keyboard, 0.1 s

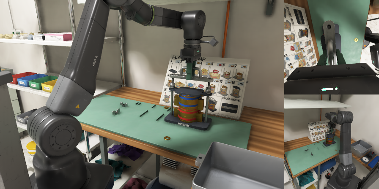R 203 222 863, 0 100 0, -51 0 -86, 30. Base. Camera 448, -1 33 94, 100 2 0

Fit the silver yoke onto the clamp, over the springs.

> x30
